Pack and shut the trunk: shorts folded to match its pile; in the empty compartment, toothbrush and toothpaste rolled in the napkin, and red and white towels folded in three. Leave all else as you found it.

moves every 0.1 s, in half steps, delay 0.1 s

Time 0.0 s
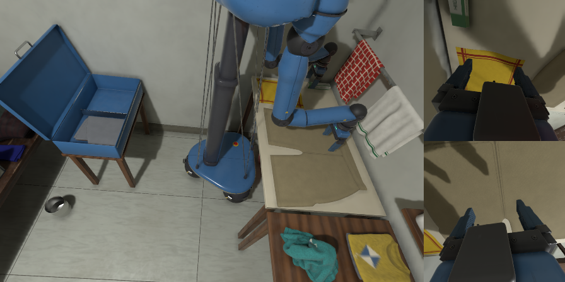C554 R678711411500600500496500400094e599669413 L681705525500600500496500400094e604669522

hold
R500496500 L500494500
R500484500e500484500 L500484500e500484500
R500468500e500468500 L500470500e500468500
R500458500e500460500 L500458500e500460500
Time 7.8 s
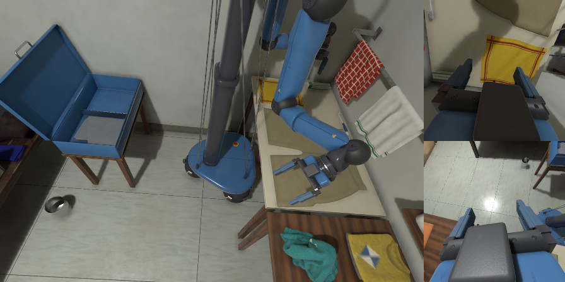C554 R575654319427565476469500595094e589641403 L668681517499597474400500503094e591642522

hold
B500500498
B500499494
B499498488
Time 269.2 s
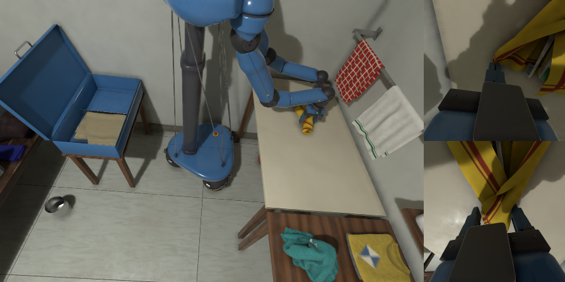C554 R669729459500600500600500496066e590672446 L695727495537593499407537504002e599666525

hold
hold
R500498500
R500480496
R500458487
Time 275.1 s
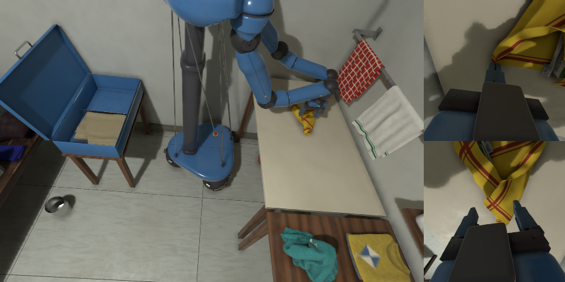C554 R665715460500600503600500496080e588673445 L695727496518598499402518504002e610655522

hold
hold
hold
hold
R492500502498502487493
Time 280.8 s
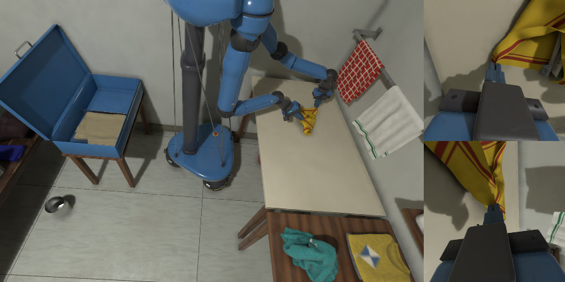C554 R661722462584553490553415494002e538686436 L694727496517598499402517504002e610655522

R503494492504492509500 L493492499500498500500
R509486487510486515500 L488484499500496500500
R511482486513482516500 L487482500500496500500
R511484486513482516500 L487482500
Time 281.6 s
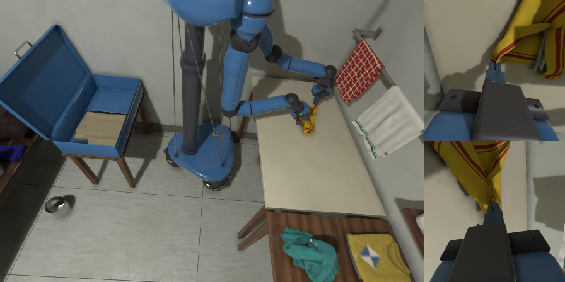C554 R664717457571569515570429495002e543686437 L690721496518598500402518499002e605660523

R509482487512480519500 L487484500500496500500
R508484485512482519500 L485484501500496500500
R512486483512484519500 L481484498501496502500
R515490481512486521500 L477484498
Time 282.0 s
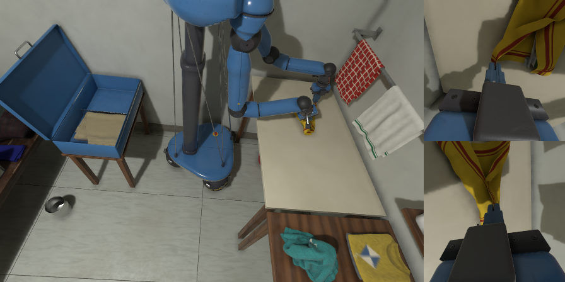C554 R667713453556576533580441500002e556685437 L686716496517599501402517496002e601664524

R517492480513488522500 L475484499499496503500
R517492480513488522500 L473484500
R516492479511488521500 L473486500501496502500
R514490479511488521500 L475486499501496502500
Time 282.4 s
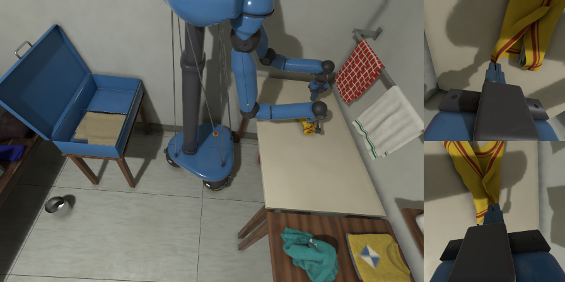C554 R670711448539580546589455503002e570682433 L680713496516599501402516493002e597667524

R514490479512488521500 L475486499499496503500
R516490479512488521500 L475484499499496503500
R516488479512488521500 L473484500
R514488479511490521500 L475486499501496502500
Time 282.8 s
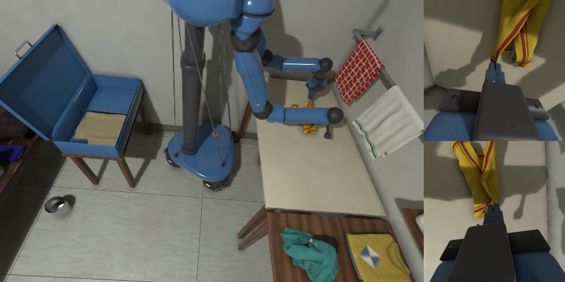C554 R674709444521580557595469508002e584675428 L674710495515599501402515491002e594669525

R507494487506494513500 L486492498
R503498496
L498498501
L498498501
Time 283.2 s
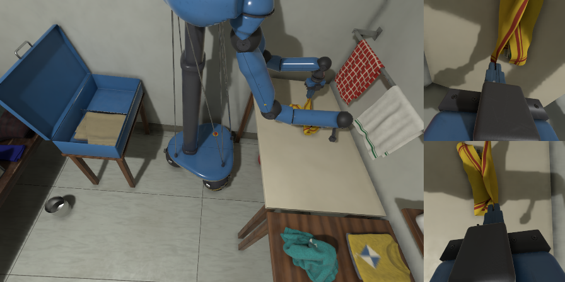C554 R675708442515579559596474510002e589672426 L672709495514599502402514490002e593670525

hold
hold
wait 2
R498486496 L496494500
R498474492 L491488500
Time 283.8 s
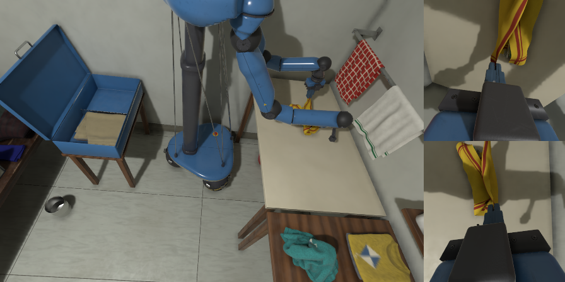C554 R675707442515579559596474510002e589672426 L672708495514599502402514490002e593670525

R499470489 L489486501
R499474489 L492486502
R501484493 L496490500
hold
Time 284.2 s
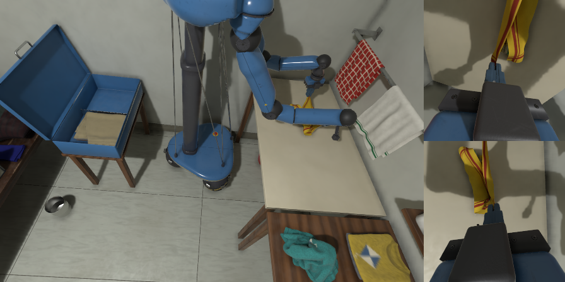C554 R675702440515579559596474510002e590671425 L670706495514599502402514490002e592671525

hold
hold
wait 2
R515510499501500497500 L509502500
R534522496502500495500 L518506500
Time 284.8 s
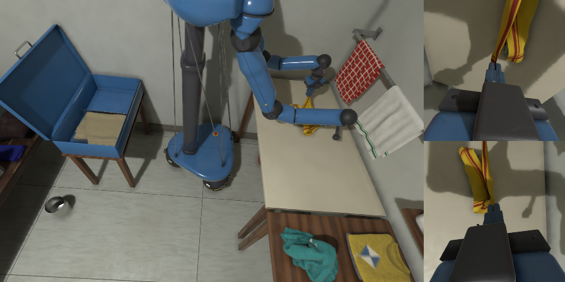C554 R676703440516579560596473510002e591671424 L671706495514599502402514490002e592670525

R543526496501500493500 L521508501
R541526497498500492500 L520508499
R541524497498502492500 L521506498
R538524496500502491500 L520508499
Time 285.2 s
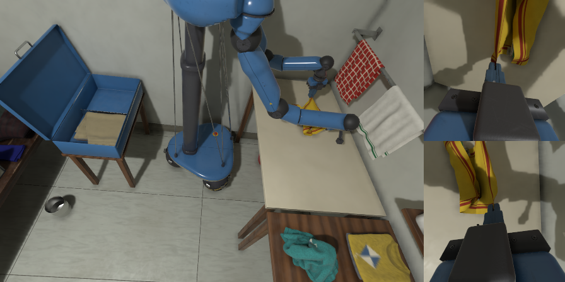C554 R685708439519578560594469510002e595668424 L675707495514599502402514490002e595668524

R533528499499500489500 L522514500500502500500
R531532500498502487500 L527520500
R530532501498502487500 L527522500500502500500
R530532501498502487500 L527522500500504500500
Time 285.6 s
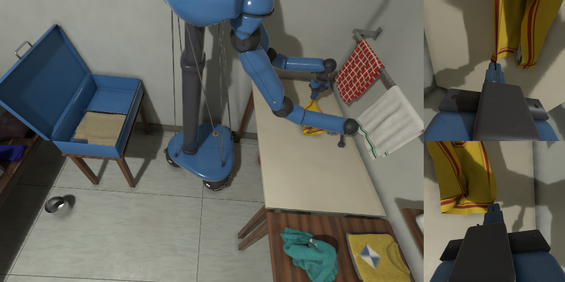C554 R692715439526576560592461510002e599664423 L681711495514599502401514491002e599665523

R529532499498502487500 L527524500
R527532500496502488500 L526520498499502498500
R518518500498502492500 L515512499
hold
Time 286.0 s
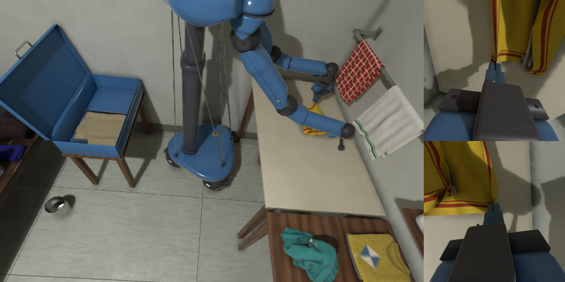C554 R698722440533574559588454509002e603661423 L687716495514599501401514493002e604661523

hold
hold
hold
hold
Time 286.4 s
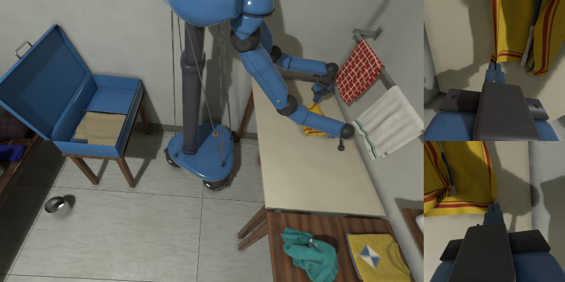C554 R699722439533574559588453509002e603661423 L687716495514599501401514493002e604661523

R497500499 L498500501 B501500500
R493500499 L492500502 B503500500
R487500500 L485500501 B506500500
R482500500 L482500500 B509500500
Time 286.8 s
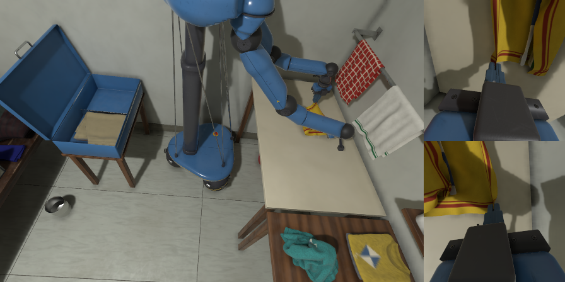C554 R698722439533574558588453509002e602663423 L686716495514599501401514493002e604662523

R478500500 L480500501 B512500500
R476500501 L476500501 B513500500
R476500501 L476500501 B513500500
R478500500 L474500502 B513500500
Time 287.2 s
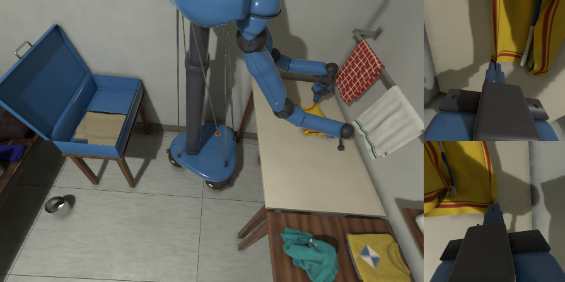C554 R699722439533574558588453509002e602668424 L687717495514599501401514493002e604666524

R478498500 L479498502 B511500500
R482500500 L483498502 B508500500
R489500501 L487498502 B505500500
R494498501
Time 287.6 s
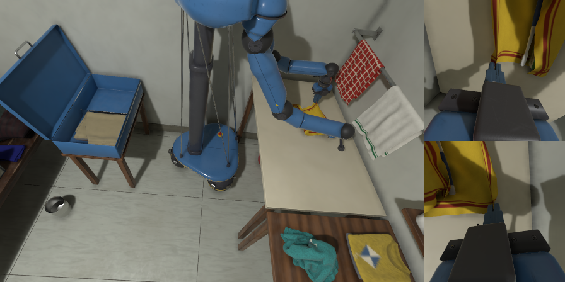C554 R699722439533574559588453509002e602671424 L687716495514599501401514493002e605669524

hold
hold
hold
hold
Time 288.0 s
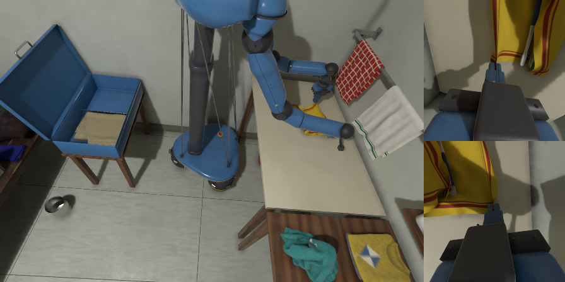C554 R698722439533574559588453509002e602671424 L687716495514599501401514493002e605669524

R500502500 L516512501499502503500
R501504502 L530522503501504506500
R503504501 L538524504499506507500
R503502501 L537524502499506507500
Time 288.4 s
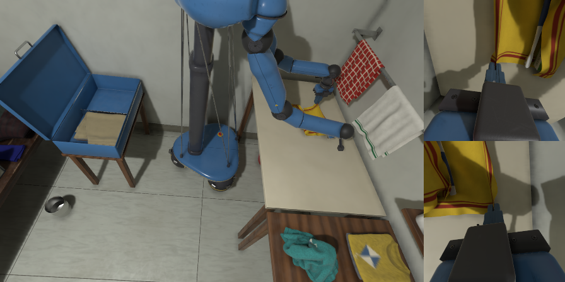C554 R699723440533574558588453509002e602671425 L692720495510599500401510496002e612664523

R500502500 L528524502501502506500
L519522502500500504500
L514522502498500505500
L512520501499500507500
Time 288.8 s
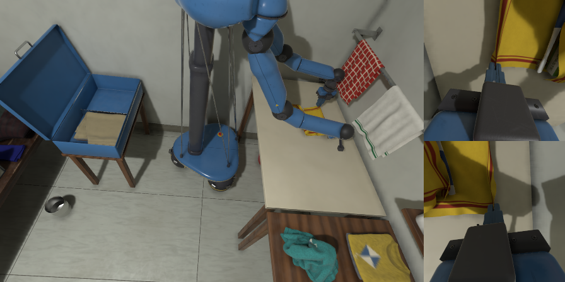C554 R699723440533574558588453509002e602671425 L698726496505600500400505497002e620655522

L504516500
L495512498499500503500
L488512499499500503500
L487510500499500503500
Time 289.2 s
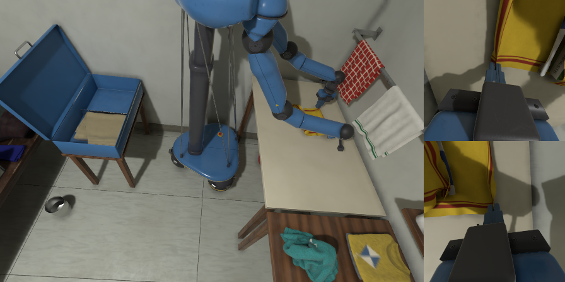C554 R699723440533574558588453509002e602671425 L697729495502600500400502497002e622652521

L488510499500500504500
L491510500
L495504498
L496502500
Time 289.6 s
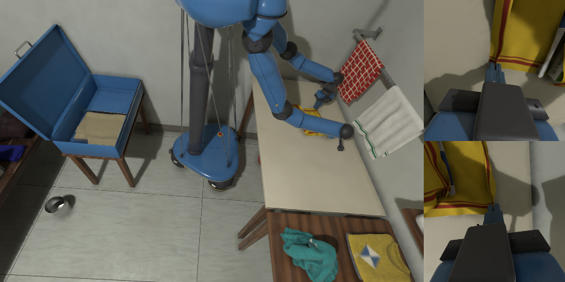C554 R699723440533574558588453509002e602671425 L695731495500600500400500497002e622653521

hold
hold
L500498500
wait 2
L500498500
hold
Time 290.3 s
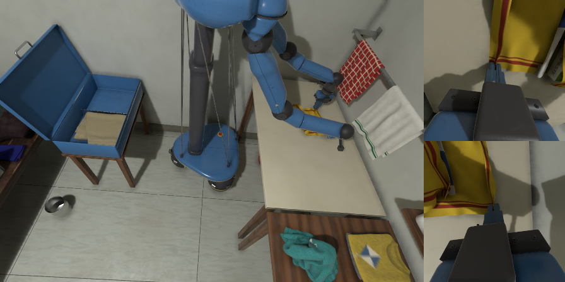C554 R699723440533574558588453509002e602671424 L695731495500600500400500497002e622653521

hold
hold
L502502499
L502506499
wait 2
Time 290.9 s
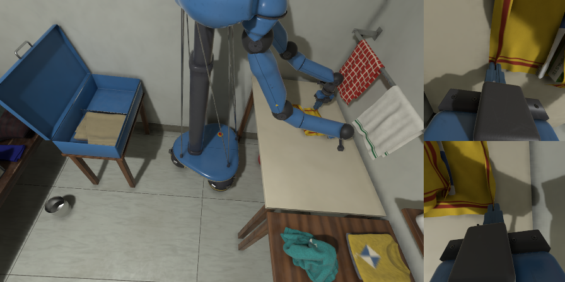C554 R699723440533574558588453509002e602671425 L695732495500600500400500497002e623652521

L500500500
hold
hold
L500500500500500500528
hold
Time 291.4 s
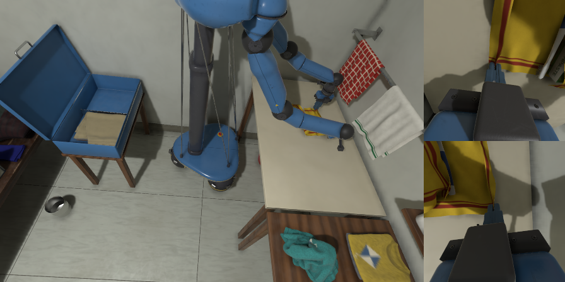C554 R699723440533574558588453509002e602671425 L696732495500600500400500497002e623652521

hold
hold
hold
hold
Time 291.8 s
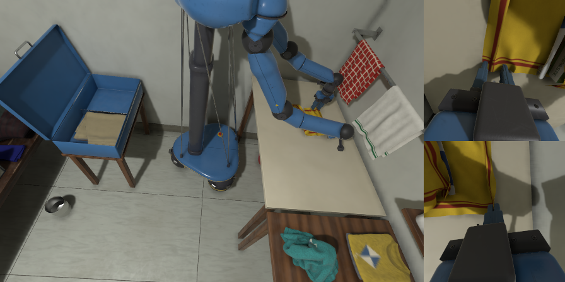C554 R699723440533574558588453509002e602671424 L696732495500600500400500497030e623652521

hold
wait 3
L496466500500500500510
L488438499
L467444496
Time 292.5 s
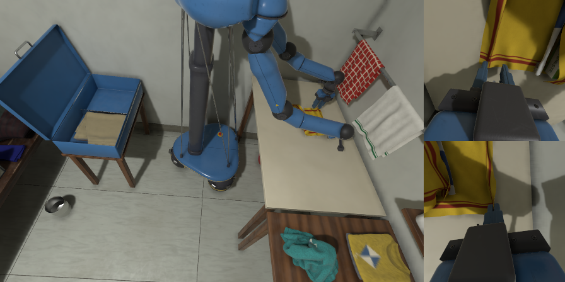C554 R699723440533574558588453509002e602671424 L695727495500600500400500497030e621654521

L446462495501498502500
L438470493501496502500
L438470493
L438472493500498500500
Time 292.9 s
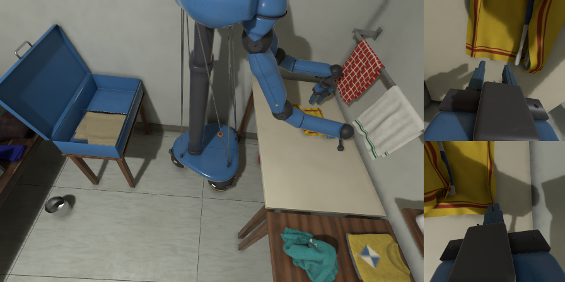C554 R699723440533574558588453509002e602670424 L682717494500600500400500495040e608666523

L443474493501496502500
L464484495501498502500
L487494497
hold
